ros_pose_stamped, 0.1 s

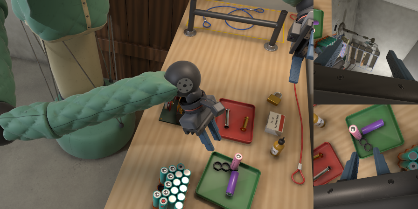R 886 153 111, 50 23 -83, 43 -90 1, 31. L 913 348 322, 63 -74 -25, 20 -16 97, 92. Camera 1182 -189 777, -56 31 -77, 48 88 0
right_pose: {position: {x: 0.8864, y: 0.1526, z: 0.1109}, orientation: {x: -0.933, y: -0.214, z: -0.281, w: 0.060}}
right_gripper: {position: 0.0307}
left_pose: {position: {x: 0.9134, y: 0.3484, z: 0.3218}, orientation: {x: 0.736, y: 0.291, z: 0.197, w: 0.578}}
left_gripper: {position: 0.0921}

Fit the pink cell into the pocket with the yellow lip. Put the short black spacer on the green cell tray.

finished: true
